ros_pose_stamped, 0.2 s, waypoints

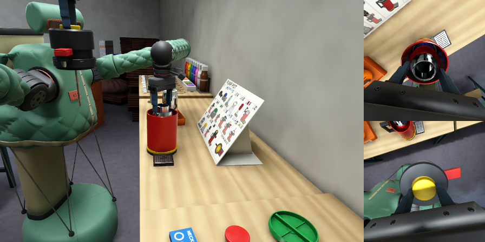R 344 -299 486, 0 0 -100, 30 -96 0, 54. L 602 -145 195, 0 0 -100, -48 -88 0, 71. Base. Camera 804 -988 467, -13 93 -36, 99 16 4
right_pose: {position: {x: 0.3437, y: -0.2992, z: 0.4858}, orientation: {x: 0.989, y: 0.149, z: 0.000, w: 0.001}}
right_gripper: {position: 0.0544}
left_pose: {position: {x: 0.6016, y: -0.1453, z: 0.1954}, orientation: {x: -0.970, y: 0.245, z: -0.002, w: 0.001}}
left_gripper: {position: 0.0715}
base: {forward: 0.0000, left: 0.0000, turn_left: 0.000}

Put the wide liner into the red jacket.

right_pose: {position: {x: 0.3436, y: -0.2993, z: 0.4867}, orientation: {x: 0.989, y: 0.149, z: 0.000, w: 0.002}}
right_gripper: {position: 0.0446}
left_pose: {position: {x: 0.6017, y: -0.1458, z: 0.1956}, orientation: {x: -0.969, y: 0.245, z: -0.002, w: 0.001}}
left_gripper: {position: 0.0762}
